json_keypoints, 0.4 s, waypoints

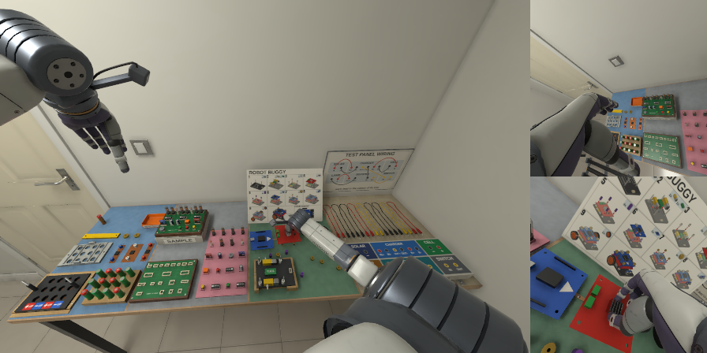R 500 -480 68, 0 0 -100, 84 -55 0, 9, tips 15 29 124, 16 62 125, 7 44 68, -9 39 60, -21 40 54. L 614 -8 589, 0 0 -100, -100 0 0, 96, tips 15 12 123, 21 -106 124, 4 -106 125, -13 -107 122, -28 -104 102. Base. Camera 121 -54 788, 65 -50 -57, -61 -80 0
{"right": {"points": [499.2, -480.4, 188.3, 487.3, -472.3, 68.3, 511.9, -488.4, 68.3], "thumb": [15.2, 28.5, 124.2], "index": [16.5, 61.9, 125.4], "middle": [6.6, 43.9, 67.6], "ring": [-9.5, 39.5, 59.9], "little": [-21.2, 39.5, 54.5]}, "left": {"points": [614.1, -8.0, 708.9, 555.9, -8.1, 589.0, 671.9, -8.0, 588.9], "thumb": [15.1, 12.0, 123.1], "index": [21.1, -105.7, 124.2], "middle": [4.0, -106.2, 125.3], "ring": [-12.5, -106.9, 121.5], "little": [-28.1, -104.4, 102.2]}, "base": [0.0, 0.0, 0.000]}

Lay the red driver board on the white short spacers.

{"right": {"points": [465.5, -415.7, 234.5, 457.4, -410.2, 114.5, 474.1, -421.1, 114.6], "thumb": [17.1, 46.1, 118.9], "index": [18.6, 45.4, 119.4], "middle": [6.7, 44.0, 62.8], "ring": [-10.5, 41.3, 56.2], "little": [-21.3, 40.8, 51.9]}, "left": {"points": [613.4, -7.4, 709.2, 555.4, -7.6, 589.2, 671.4, -7.5, 589.2]}, "base": [0.1, 0.1, 0.000]}
